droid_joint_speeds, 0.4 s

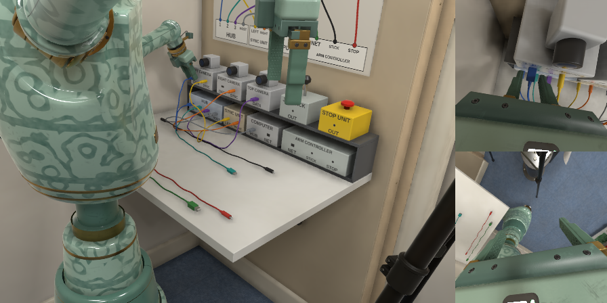R joints 141 64 -118 122 153 -115 92, 349 -298 451, 0 0 -100, 0 -100 0, 110. L joints -13 43 58 76 70 -88 11, 243 769 174, 40 30 -87, 60 -80 0, 32. Torso joints 440. Base. Camera 205 -860 611, 11 90 -43, 99 -10 4

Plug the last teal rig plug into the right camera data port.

[0.01, 0.00, 0.00, 0.00, 0.01, -0.01, 0.00, 0.00, -0.18, -0.04, 0.22, 0.41, 0.38, -0.44, 0.04, 0.71, -0.003, -0.001, -0.001, 0.002]
